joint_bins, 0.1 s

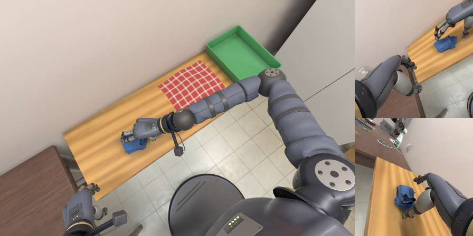R joints 65 42 -88 113 32 -29 42, 508 9 63, 24 34 -91, 54 73 41, 96, tips 15 -10 123, 24 105 125, 6 104 125, -10 40 65, -22 39 57. L joints 73 71 -69 143 57 -80 64, 412 219 154, 0 0 -100, -99 13 0, 50, tips 15 -14 124, 24 -79 126, 6 -79 125, -10 -40 66, -21 -40 59. Torso joints 642. Base. Camera 283 5 751, 26 -23 -94, -68 -73 -1

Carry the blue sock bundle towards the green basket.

133 125 132 135 132 100 139 255 128 128 128 128 128 128 128 128 128 128 128 128 128 128 128 128 128 128 128 128 128 128 134 128 128 128 128 128 128 128 128 128 128 128 128 128 128 128 128 128 128 128
